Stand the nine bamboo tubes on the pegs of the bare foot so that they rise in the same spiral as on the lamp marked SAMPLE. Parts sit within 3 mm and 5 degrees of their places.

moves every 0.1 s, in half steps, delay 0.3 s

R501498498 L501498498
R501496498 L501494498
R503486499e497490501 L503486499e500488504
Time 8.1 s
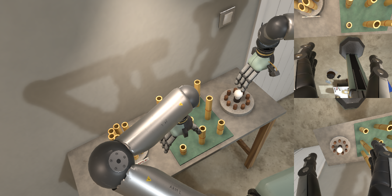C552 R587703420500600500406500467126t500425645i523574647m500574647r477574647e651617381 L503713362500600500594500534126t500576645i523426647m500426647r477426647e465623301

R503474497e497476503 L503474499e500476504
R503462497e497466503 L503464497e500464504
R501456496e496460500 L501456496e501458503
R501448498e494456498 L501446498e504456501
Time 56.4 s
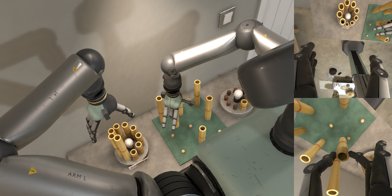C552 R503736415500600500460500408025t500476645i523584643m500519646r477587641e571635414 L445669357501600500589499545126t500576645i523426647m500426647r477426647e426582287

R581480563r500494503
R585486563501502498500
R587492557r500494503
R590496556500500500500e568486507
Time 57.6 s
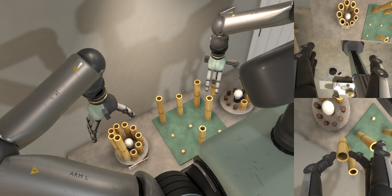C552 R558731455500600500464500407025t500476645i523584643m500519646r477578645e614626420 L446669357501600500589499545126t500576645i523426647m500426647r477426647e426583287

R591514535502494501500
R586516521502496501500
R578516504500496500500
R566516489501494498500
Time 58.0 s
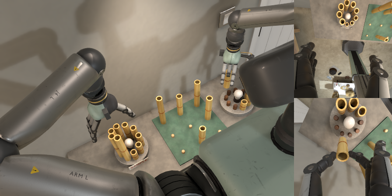C552 R578735465500600500468500405025t500476645i523584643m500519646r477578645e624628418 L446669357501600500589499545126t500576645i523426647m500426647r477426647e426583287

R550512481
R537510478500496500500
R524506482
R514504486
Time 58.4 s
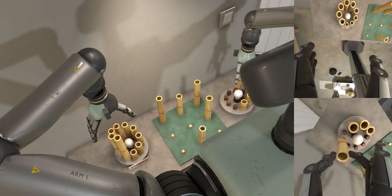C552 R593738464500600500471500404025t500476645i523584643m500519646r477578645e634629415 L446669357501600500589499545126t500576645i523426647m500426647r477426647e426583287

R505500491
hold
hold
hold
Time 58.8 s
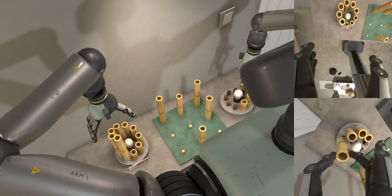C552 R596740461500600500473500404025t500476645i523584643m500519646r477578645e638629413 L446669357501600500589499545126t500576645i523426647m500426647r477426647e426583287

hold
R500498496
hold
R499498497
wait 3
R500498496
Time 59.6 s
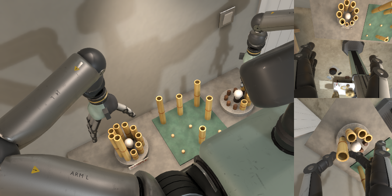C552 R596740461500600500473500404025t500476645i523584643m500519646r477578645e638629413 L446669357501600500589499545126t500576645i523426647m500426647r477426647e426583287

R500502496
R500506496
R500508496
R500508496
R501508498
R501508498
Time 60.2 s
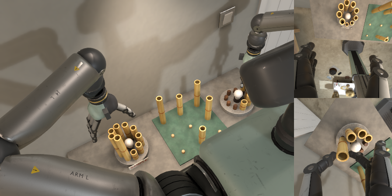C552 R596741461500600500473500404025t500476645i523584643m500519646r477578645e638630413 L446669357501600500589499545126t500576645i523426647m500426647r477426647e426583287

R500508496
R500508496
R501508498
R501508498
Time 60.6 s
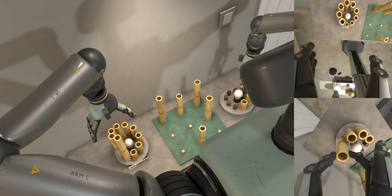C552 R596743461500600500473500404025t500476645i523584643m500519646r477578645e637631414 L446669357501600500589499545126t500576645i523426647m500426647r477426647e426583287

R499508497
R501508498
R501508498
R501508496
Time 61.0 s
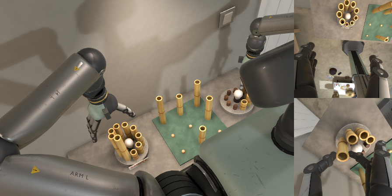C552 R596746461500600500473500404025t500476645i523584643m500519646r477578645e636633414 L446669357501600500589499545126t500576645i523426647m500426647r477426647e426583287

R501508496
R501508498
R499508497e488502504
R499506497e487500506
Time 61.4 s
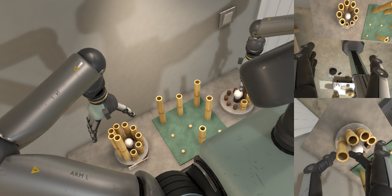C552 R596748461500600500473500404025t500476645i523584643m500519646r477578645e636634414 L446669357501600500589499545126t500576645i523426647m500426647r477426647e426583287

R499504497
hold
R501500498
hold
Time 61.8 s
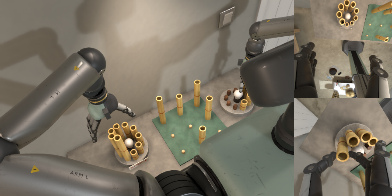C552 R596750461500600500473500404025t500476645i523584643m500519646r477578645e634634415 L446669357501600500589499545126t500576645i523426647m500426647r477426647e426582287

hold
R501502498t500510497i500504498m500485495
Rt500503499i500501499m500495499
Rt500499500i500499500m500501500
Ri500499501
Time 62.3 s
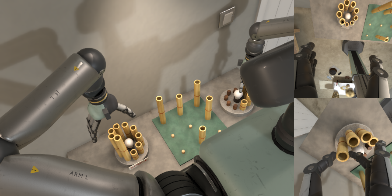C552 R596750461500600500473500404025t500476645i523584643m500519646r477578645e635634414 L446669357501600500589499545126t500576645i523426647m500426647r477426647e426582287

Rt500499500
Rt500499500m500500499
Rt500497500i500502499m500504500r500505498
Rt500496500i500503498m500505500
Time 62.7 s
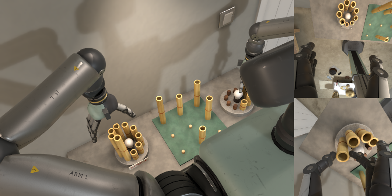C552 R596751461500600500473500404029t500475645i523584643m500522646r477578645e634634415 L446669357501600500589499545126t500576645i523426647m500426647r477426647e426583287

Ri500504498r500505497
R499492497t500497500i500507495m500503500r500511493
R499480497t500495500i500509494m500505500r500513492
R500462496i500512491m500506500r500513491
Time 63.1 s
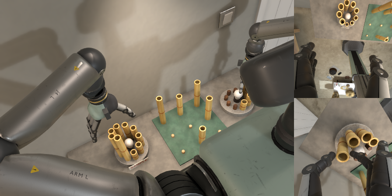C552 R596751461500600500473500404036t500472645i523586642m500526646r477582643e634634415 L446669357501600500589499545126t500576645i523426647m500426647r477426647e426582287

R495444490i500510492r500511492
R483436478i500507494r500508494
R465436458r500505496
R450444442i500502498r500502498
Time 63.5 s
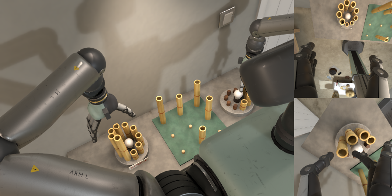C552 R595743460500600500473500404046t500467645i523598633m500531646r477597634e637631413 L446669357501600500589499545126t500576645i523426647m500426647r477426647e426582287

R441458432i500502498e490478503
R434472427r500503498
R433484425i500503497
R430494421r500502498
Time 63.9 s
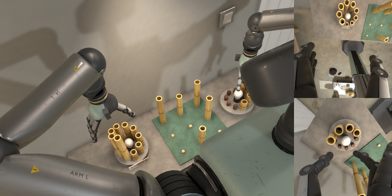C552 R585731449500600500473500404047t500467645i523600631m500532646r477600632e639625412 L446669357501600500589499545126t500576645i523426647m500426647r477426647e426583287

R431504424r500501499
R431508424i500504497e448506518
R431512424e443506519
R431512424i500502498e437506519
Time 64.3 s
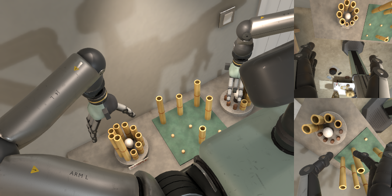C552 R569730433500600500473500404048t500467645i523600631m500532646r477602629e632625415 L446669357501600500589499545126t500576645i523426647m500426647r477426647e426583287

R431514424e427512517
R432518427e424520514
R433522429e421522510
R433522429e418524507
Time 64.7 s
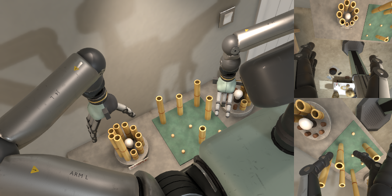C552 R554733417500600500473500404048t500467645i523603629m500532646r477603629e618627419 L446669357501600500589499545126t500576645i523426647m500426647r477426647e426582287

R439522436e420522501
R447524443
R458518454
R471514465
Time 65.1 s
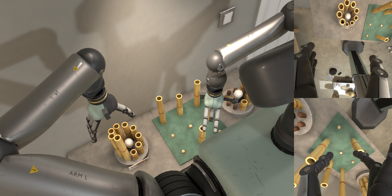C552 R539738402500600500473500404048t500467645i523603629m500532646r477603629e600632420 L445669357501600500589499545126t500576645i523426647m500426647r477426647e426583287

R481510478
R490506487
hold
R501498498
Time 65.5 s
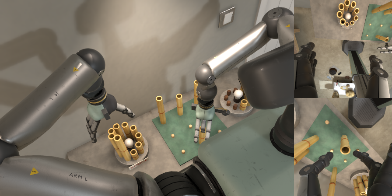C552 R531742394500600500473500404048t500467645i523603629m500532646r477603629e590636419 L445669357501600500589499545126t500576645i523426647m500426647r477426647e426583287

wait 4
R504500500
hold
R504500500
hold
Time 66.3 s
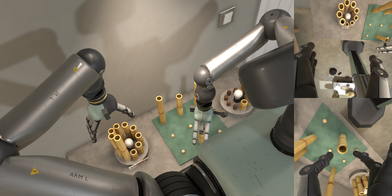C552 R530742394500600500473500404048t500467645i523603629m500532646r477603629e589636419 L445669357501600500589499545126t500576645i523426647m500426647r477426647e426583287

hold
R503506499
R503514499t500501500m500499500
R501522498m500498500
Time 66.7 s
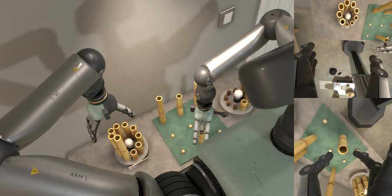C552 R530743394500600500473500404048t500467645i523603629m500532646r477603629e589636419 L445669357501600500589499545126t500576645i523426647m500426647r477426647e426583287

R501526498t500505499i500497503m500492499r500497503
R503526499t500502500i500500499m500498500r500501500
R503520499t500504500m500496500
R503514499t500504501i500501499m500497501r500501499
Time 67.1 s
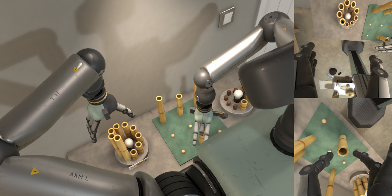C552 R530747394500600500473500404044t500468645i523602629m500530646r477602629e589639419 L445669357501600500589499545126t500576645i523426647m500426647r477426647e426583287

hold
R503500499t500504500m500496500
R503500499t500505500m500495500
Rt500505500m500495500
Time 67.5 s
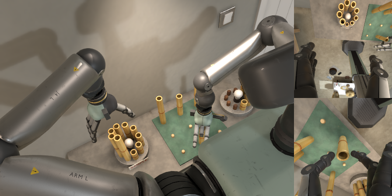C552 R530751394500600500473500404035t500473645i523601631m500525647r477602630e588641418 L445669357501600500589499545126t500576645i523426647m500426647r477426647e426583287

R503500499t500505500m500495500
Rt500502499m500497499
Rt500507498i500499501m500488496r500499501
R503496499t500512495i500496503m500481492r500496504
R503484499t500514495i500493506m500478492r500493506
R503466499t500515495i500493505m500479492r500492506
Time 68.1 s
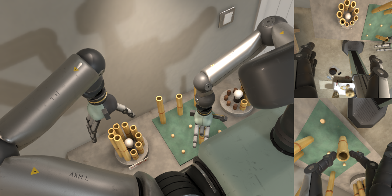C552 R530751394500600500473500404028t500476645i523601631m500522647r477601630e588642418 L445669357501600500589499545126t500576645i523426647m500426647r477426647e426583287

R509446505500498500500i500494505r500493505e515460506
R520432514500496500500i500493505r500494504e529450507
R538430536500494500500i500493504r500493504e555448508
R554438553500490500500i500496503r500493504e573450507
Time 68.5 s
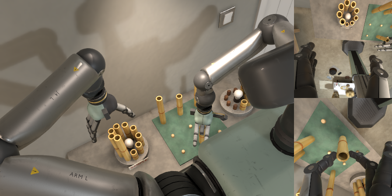C552 R530746394500600500473500404025t500477645i523594636m500520646r477594637e590637419 L445669357501600500589499545126t500576645i523426647m500426647r477426647e426583287

R566450568500486500500i500496502r500493504 Le500500506
R569464576500484500500i500496502r500494503
R570478579500484500500i500498501r500495503
R566480585500484500500i500497501r500496502e566478489
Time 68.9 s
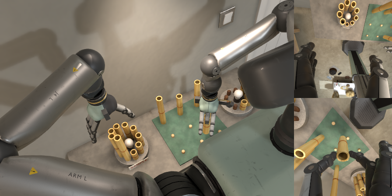C552 R539731403500600501479500402025t500477644i523588641m500520646r477586641e605626420 L445669357501600500589499545126t500576645i523426647m500426647r477426647e426582287

R559492591500484500500e551484490
R551498595502484501500i500497502
R546502597503482499500i500496502r500499500
R545504599500480500500
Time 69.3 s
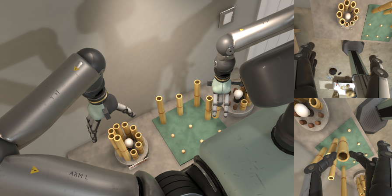C552 R554727422500600500491500400025t500477644i523583643m500520646r477580644e621622418 L446669357501600500589499545126t500576645i523426647m500426647r477426647e426583287

R542508596500480500500i500499500r500499500
R545510595502478501500i500499500
R552514587503474499500e490500503
R559516574503472499500
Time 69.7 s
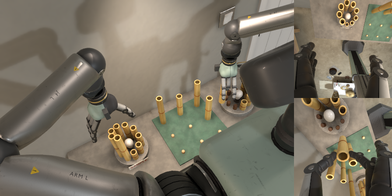C552 R564728444499600499505499400025t500477644i523579645m500520646r477579645e625623417 L446669357501600500589499545126t500576645i523426647m500426647r477426647e426583287

R557514557502472501500e506518500
R555514534502476501500e516524498
R548512514502480501500e519510496
R537510504502484501500
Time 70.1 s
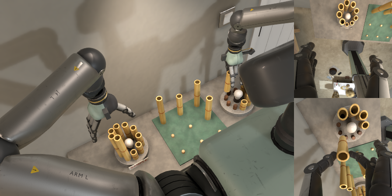C552 R576732462500600499525500403025t500477644i523578645m500520646r477578645e625625417 L446669357501600500589499545126t500576645i523426647m500426647r477426647e426583287

R526506499503488499500
R519504496503492499500
hold
hold
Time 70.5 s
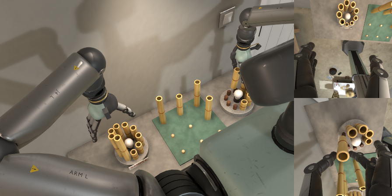C552 R586735466499600500539500408025t500477644i523578645m500520646r477578645e629626416 L446669357501600500589499545126t500576645i523426647m500426647r477426647e426582287

hold
hold
R501498496
hold
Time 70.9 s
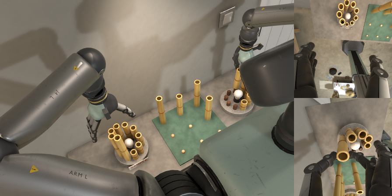C552 R587735465499600501541501409025t500477644i523578645m500520646r477578645e630626416 L446669357501600500589499545126t500576645i523426647m500426647r477426647e426583287

R502500494
R502502494
R502506494
R502506494
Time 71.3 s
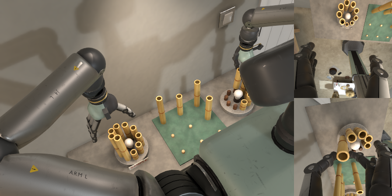C552 R587735465499600501541501409025t500477644i523578645m500520646r477578645e631626416 L446669357501600500589499545126t500576645i523426647m500426647r477426647e426582287

R501506496
R501508496
R501510496
R501508498
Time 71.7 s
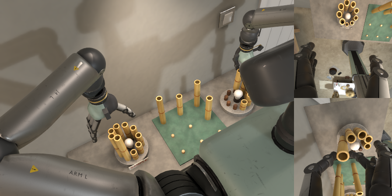C552 R588737465499600501541501409025t500477644i523578645m500520646r477578645e631627416 L446669357501600500589499545126t500576645i523426647m500426647r477426647e426582287

R499508497
R499508497
R501508498
R501508498
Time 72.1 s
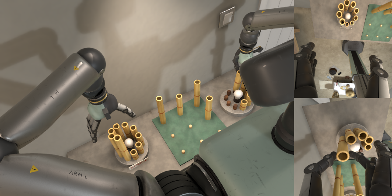C552 R588739465500600501541501409025t500477644i523578645m500520646r477578645e630628416 L446669357501600500589499545126t500576645i523426647m500426647r477426647e426582287

R501508496
R501508496
R501508498
R499508497
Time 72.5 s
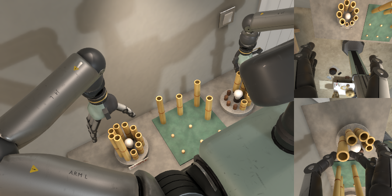C552 R588741465499600501541501409025t500477644i523578645m500520646r477578645e630629416 L446669357501600500589499545126t500576645i523426647m500426647r477426647e426582287

R499508497
R501508498
R501506498
hold
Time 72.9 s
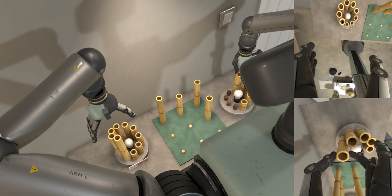C552 R588744465500600501541501409025t500477644i523578645m500520646r477578645e629631417 L446669357501600500589499545126t500576645i523426647m500426647r477426647e426582287

R501500496
hold
hold
hold
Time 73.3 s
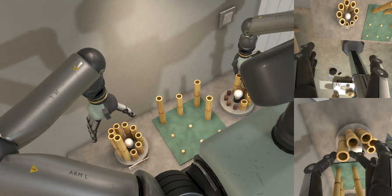C552 R587745465500600501541501409025t500477644i523578645m500520646r477578645e629631417 L446669357501600500589499545126t500576645i523426647m500426647r477426647e426582287

R501500498t500507498m500489497
R501502498t500499500m500499500
Rm500501500
hold
Rt500499500
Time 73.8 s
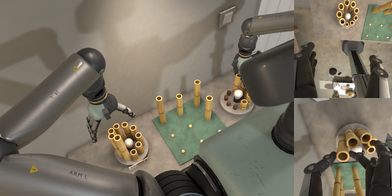C552 R587745465499600501541501409027t500477645i523578645m500521646r477578645e628632417 L446669357501600500589499545126t500576645i523426647m500426647r477426647e426582287

Rm500501500
Rt500496500m500503500
Rt500496500m500504500
R499496497t500497500i500503499r500503499
Rt500499500i500512493r500512494
R500498496i500514492r500514492
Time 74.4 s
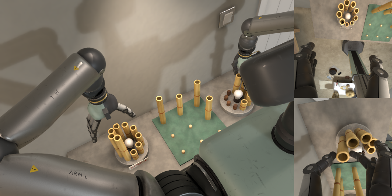C552 R588746465500600501541501409033t500474645i523578645m500524646r477578645e628632417 L446669357501600500589499545126t500576645i523426647m500426647r477426647e426582287

Ri500514492r500516490
Ri500511492r500513491
Ri500509493r500510493
R501490498t500496500i500507494m500504500r500505495
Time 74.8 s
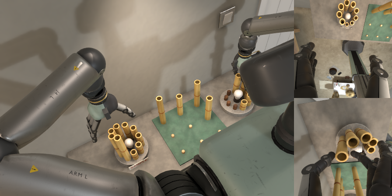C552 R587746464500600501541501409037t500472645i523590639m500526646r477589639e628632417 L446669357501600500589499545126t500576645i523426647m500426647r477426647e426582287

R501476498t500495500m500506500
R497458497t500495500m500505500r500503497
R490440494498502499500
R469430490498506499500r500504496
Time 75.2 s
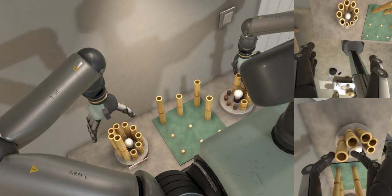C552 R587744464500600501541501409040t500470645i523601631m500528646r477599632e629631416 L446669357501600500589499545126t500576645i523426647m500426647r477426647e426582287

R444434485500510500500r500504496
R420442480500514500500
R411458476498516499500r500504496e439478513
R404470476498518499500e430486514
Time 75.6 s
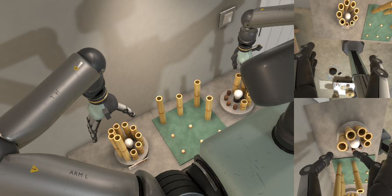C552 R583732463499600500538500407047t500467645i523602630m500532646r477599633e629624416 L446669357501600500589499545126t500576645i523426647m500426647r477426647e426582287

R399480472500518500500
R398490471500518500500
R401500473498520499500r500504496
R401504473500520500500
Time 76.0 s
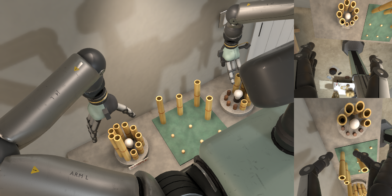C552 R562723459499600500526500403047t500467645i523602630m500532646r477598633e616621419 L446669357501600500589499545126t500576645i523426647m500426647r477426647e426583287

R400510470500520500500
R405516470500522500500
R408524467500524500500r500504496
R413532464500524500500
